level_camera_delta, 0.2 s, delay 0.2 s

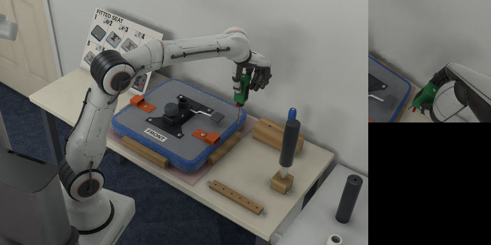R 222 1011 1428, -1 100 3, 61 -2 79, 34, tips 26 40 176, 30 97 178, 4 94 178, -18 89 173, -40 93 155. Base. Camera 1298, 0 64 77, 100 0 0

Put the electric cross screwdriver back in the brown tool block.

R595505520501500499485t502530490i499479494m501491497r500501500l500501500 B500500500
